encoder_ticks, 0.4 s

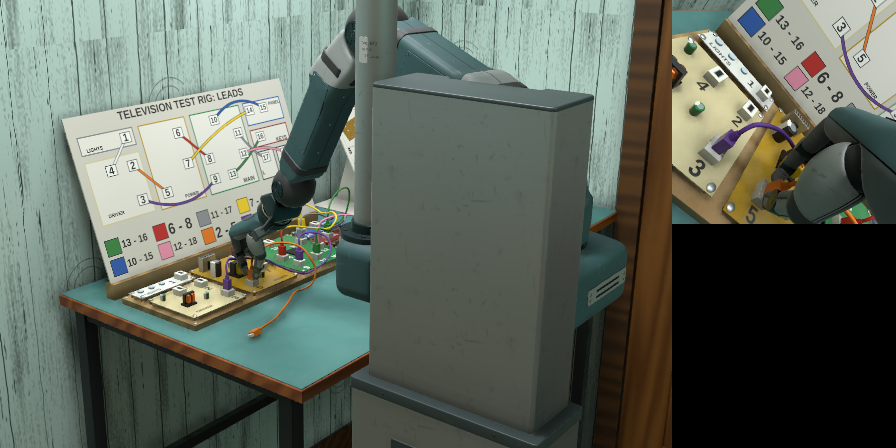R joints -78 61 88 -12 -12, 186 650 50, 15 9 -99, 3 100 9, 2, tips 13 35 124, 16 58 125, 7 46 63. Torso joints 695. Base. Camera -1020 -550 698, 73 60 -31, 63 -77 0
1157,2739,3051,1913,1909,2,13,35,124,16,58,125,7,46,63,695,0,0,2048

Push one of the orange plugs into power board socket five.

1156,2743,3048,1914,1909,7,15,30,124,16,63,125,6,44,74,694,0,0,2048
